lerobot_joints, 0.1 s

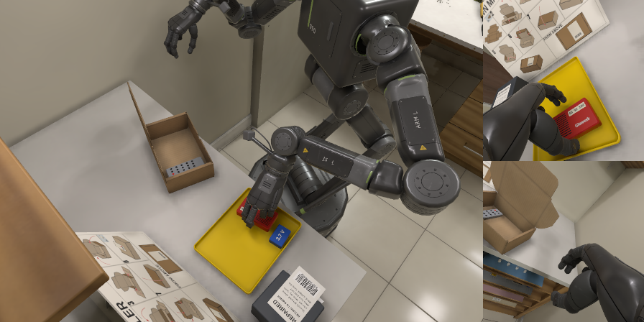R joints 24 31 -5 130 39 -93 14, 442 -217 1005, 19 8 -98, 93 30 21, 41, tips 15 19 124, 24 75 125, 6 75 125, -10 40 66, -21 39 59. L joints 47 71 -68 127 30 -86 98, 387 345 875, 0 0 -100, -78 -62 0, 71, tips 15 -4 124, 24 -90 125, 6 -91 125, -10 -40 66, -22 -39 60. Torso joints 321. Base. Camera 572 712 1664, -20 -55 -81, -94 33 1
{"right_j1.pos": 23.8, "right_j2.pos": 31.4, "right_j3.pos": -5.3, "right_j4.pos": 130.3, "right_j5.pos": 38.8, "right_j6.pos": -92.5, "right_j7.pos": 13.6, "right_grip.pos": 43, "right_thumb_x.pos": 15.1, "right_thumb_y.pos": 18.6, "right_thumb_z.pos": 123.9, "right_index_x.pos": 23.8, "right_index_y.pos": 74.9, "right_index_z.pos": 125.3, "right_middle_x.pos": 5.9, "right_middle_y.pos": 74.9, "right_middle_z.pos": 125.4, "right_ring_x.pos": -10.1, "right_ring_y.pos": 39.9, "right_ring_z.pos": 65.9, "right_little_x.pos": -21.3, "right_little_y.pos": 39.4, "right_little_z.pos": 59.4, "left_j1.pos": 47.0, "left_j2.pos": 71.0, "left_j3.pos": -68.1, "left_j4.pos": 127.5, "left_j5.pos": 29.7, "left_j6.pos": -85.9, "left_j7.pos": 97.8, "left_grip.pos": 74, "left_thumb_x.pos": 15.1, "left_thumb_y.pos": -4.3, "left_thumb_z.pos": 124.3, "left_index_x.pos": 23.8, "left_index_y.pos": -89.6, "left_index_z.pos": 125.2, "left_middle_x.pos": 6.2, "left_middle_y.pos": -91.4, "left_middle_z.pos": 125.0, "left_ring_x.pos": -10.0, "left_ring_y.pos": -39.9, "left_ring_z.pos": 65.9, "left_little_x.pos": -21.7, "left_little_y.pos": -38.7, "left_little_z.pos": 59.5, "t1.pos": 320.6, "forward.pos": 0.0, "left.pos": 0.0, "turn_left.pos": 0.0}

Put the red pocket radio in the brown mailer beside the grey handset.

{"right_j1.pos": 23.8, "right_j2.pos": 31.4, "right_j3.pos": -5.3, "right_j4.pos": 130.3, "right_j5.pos": 38.8, "right_j6.pos": -92.5, "right_j7.pos": 13.6, "right_grip.pos": 42, "right_thumb_x.pos": 15.2, "right_thumb_y.pos": 19.2, "right_thumb_z.pos": 124.0, "right_index_x.pos": 23.9, "right_index_y.pos": 74.8, "right_index_z.pos": 125.3, "right_middle_x.pos": 5.8, "right_middle_y.pos": 74.5, "right_middle_z.pos": 124.9, "right_ring_x.pos": -10.2, "right_ring_y.pos": 39.8, "right_ring_z.pos": 65.3, "right_little_x.pos": -21.0, "right_little_y.pos": 39.5, "right_little_z.pos": 59.4, "left_j1.pos": 46.2, "left_j2.pos": 70.7, "left_j3.pos": -68.5, "left_j4.pos": 126.8, "left_j5.pos": 28.6, "left_j6.pos": -85.1, "left_j7.pos": 98.2, "left_grip.pos": 72, "left_thumb_x.pos": 15.1, "left_thumb_y.pos": -4.7, "left_thumb_z.pos": 124.2, "left_index_x.pos": 23.8, "left_index_y.pos": -89.1, "left_index_z.pos": 125.2, "left_middle_x.pos": 6.2, "left_middle_y.pos": -90.1, "left_middle_z.pos": 125.0, "left_ring_x.pos": -10.0, "left_ring_y.pos": -40.5, "left_ring_z.pos": 66.3, "left_little_x.pos": -20.7, "left_little_y.pos": -38.7, "left_little_z.pos": 59.6, "t1.pos": 320.6, "forward.pos": 0.0, "left.pos": 0.0, "turn_left.pos": 0.0}
